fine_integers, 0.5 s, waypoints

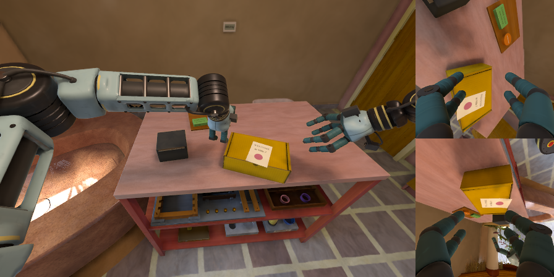R 567 -244 190, 28 66 -70, -94 34 -6, 67, tips 19 -41 131, 19 42 131, -19 43 131, -19 -43 131. L 579 33 182, 59 -11 -80, 78 -15 60, 69, tips 18 42 131, 19 -43 131, -19 -42 131, -19 44 131. Base. Head 10 41. Camera 137 13 511, 74 13 -66, 17 -99 0
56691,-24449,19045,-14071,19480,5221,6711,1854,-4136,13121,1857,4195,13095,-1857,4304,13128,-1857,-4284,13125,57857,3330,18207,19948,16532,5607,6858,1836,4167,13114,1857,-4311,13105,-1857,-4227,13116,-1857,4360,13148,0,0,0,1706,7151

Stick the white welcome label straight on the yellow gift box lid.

59091,-17595,15785,-13876,20528,6603,2602,1855,-2050,13131,1857,2008,13107,-1857,2169,13138,-1857,-2150,13135,50003,-6440,12350,17516,15528,7674,2892,1837,2302,13122,1857,-2173,13116,-1857,-2384,13123,-1857,2249,13156,7,-5,3,1704,7150
